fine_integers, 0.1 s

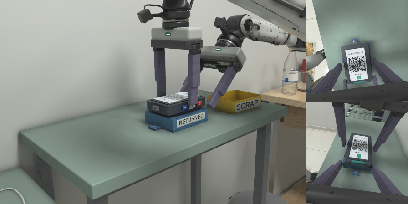R 456 -5 45, 19 68 -71, 96 -27 0, 96. L 476 65 69, 0 0 -100, 96 -27 0, 100. Base. Camera 97 722 257, 55 -80 -26, -83 -56 -3
45553,-479,4508,-20205,-15379,-8351,9600,47570,6523,6901,-25021,-18925,1,10000,0,0,0

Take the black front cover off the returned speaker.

45546,-490,4505,-20205,-15377,-8352,7500,47568,6523,6997,-25036,-18937,12,7500,0,-2,3
